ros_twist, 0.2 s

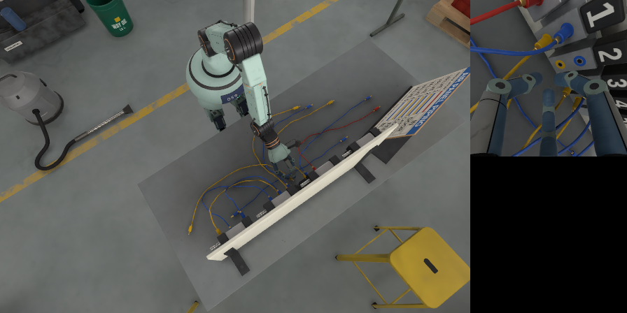R 618 -47 934, 81 3 -58, 32 -86 40, 18, tips 0 -18 147, 14 8 146, -14 8 147. Base. Camera 837 -365 2083, -35 14 -93, 55 83 -8

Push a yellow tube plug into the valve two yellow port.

twist: {linear: {x: -0.100, y: 0.000, z: -0.030}, angular: {x: 0.00, y: 0.00, z: 0.18}}
gripper: {position: 0.029}
thumb: {thumb_x: 0.000, thumb_y: 0.000, thumb_z: 0.000}
index: {index_x: 0.000, index_y: 0.000, index_z: 0.000}
middle: {middle_x: 0.000, middle_y: 0.000, middle_z: 0.000}
cmd_vel: {linear: {x: 0.000, y: 0.000}, angular: {z: 0.00}}
